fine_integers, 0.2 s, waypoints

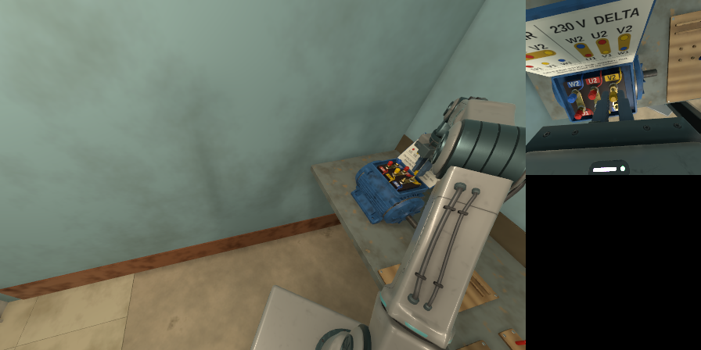R 672 -131 240, 0 0 -100, -85 -52 0, 13. Base. Camera -2 181 750, 64 26 -73, 38 -92 0
67195,-13080,24044,-27404,15356,-14,1313,0,0,0

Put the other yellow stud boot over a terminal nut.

67203,-13077,23932,-27399,15354,-26,0,1,-1,0
